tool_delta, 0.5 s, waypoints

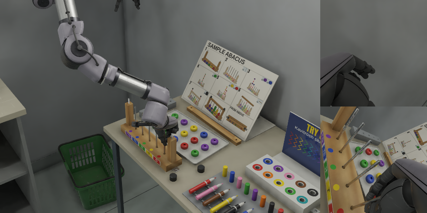R 15 978 1234, 16 99 -1, 20 -2 98, 0, tips 15 38 125, 21 55 125, 5 47 118, -11 40 66, -27 38 60. L -174 758 2058, 0 100 0, -93 0 -36, 96, tips 15 12 123, 26 -105 124, 5 -106 125, -16 -106 122, -40 -102 103. Base. Camera 1073, 0 55 83, 100 0 0

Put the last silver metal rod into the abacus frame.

R500500499500500500504t500496500i500504500m500505501r500500500l500499500 L500500500 B500500500
